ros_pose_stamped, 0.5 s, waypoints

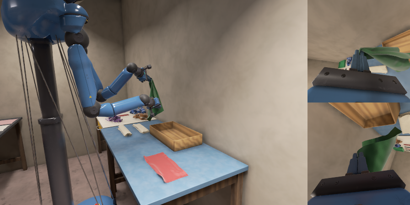R 592 -29 292, 71 61 -35, -70 58 -42, 6. L 568 85 489, 75 54 -39, -8 -50 -86, 2. Base. Camera 92 -1197 541, 36 92 -17, 93 -37 -4
right_pose: {position: {x: 0.5923, y: -0.0289, z: 0.2925}, orientation: {x: -0.453, y: 0.685, z: 0.069, w: 0.566}}
right_gripper: {position: 0.0058}
left_pose: {position: {x: 0.5682, y: 0.0850, z: 0.4893}, orientation: {x: -0.799, y: 0.237, z: -0.338, w: 0.438}}
left_gripper: {position: 0.0022}
base: {forward: 0.0000, left: 0.0000, turn_left: 0.000}

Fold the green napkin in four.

right_pose: {position: {x: 0.5767, y: -0.0580, z: 0.3027}, orientation: {x: -0.502, y: 0.691, z: -0.008, w: 0.520}}
right_gripper: {position: 0.0010}
left_pose: {position: {x: 0.5554, y: 0.0930, z: 0.4704}, orientation: {x: -0.774, y: 0.325, z: -0.341, w: 0.423}}
left_gripper: {position: 0.0031}
base: {forward: 0.0000, left: 0.0001, turn_left: 0.000}
